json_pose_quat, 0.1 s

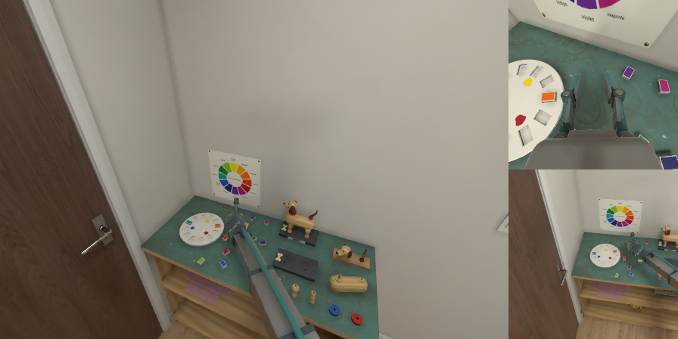R 821 642 81, 76 38 -53, 44 -90 -1, 36. Base. Camera 38 205 894, 79 34 -51, 39 -92 0
{"arm": {"position": [0.821, 0.642, 0.081], "rotation": [0.115, -0.853, -0.197, -0.469], "gripper": 0.036}, "base": [0.000, 0.000, 0.000]}

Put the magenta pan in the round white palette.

{"arm": {"position": [0.857, 0.579, 0.083], "rotation": [0.102, -0.858, -0.175, -0.472]}}
